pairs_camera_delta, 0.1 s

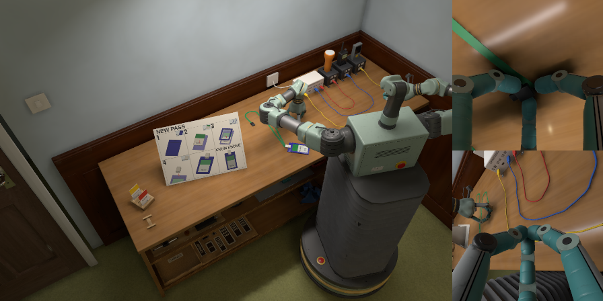R 859 -295 2083, -71 9 70, 53 72 44, 0, tips 0 -7 147, 7 4 147, -6 4 147. L 399 -169 2212, 7 67 74, 82 -46 34, 20, tips 0 18 132, 16 -8 132, -17 -7 132. Base. Camera 1569, -7 -66 -75

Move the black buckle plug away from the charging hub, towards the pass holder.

R: position x=+0 y=+0 z=+0 rotation rx=+0.0 ry=+0.0 rz=+0.0 thumb thumb_x=+0 thumb_y=+3 thumb_z=-2 index index_x=-6 index_y=-3 index_z=-3 middle middle_x=+5 middle_y=-2 middle_z=-3 | L: position x=+0 y=+0 z=+0 rotation rx=+0.0 ry=-0.1 rz=-0.2 grip=+14 thumb thumb_x=+0 thumb_y=+6 thumb_z=+0 index index_x=+7 index_y=-5 index_z=+0 middle middle_x=-4 middle_y=-5 middle_z=+0 | base forward=+0 left=+0 turn_left=+0.0
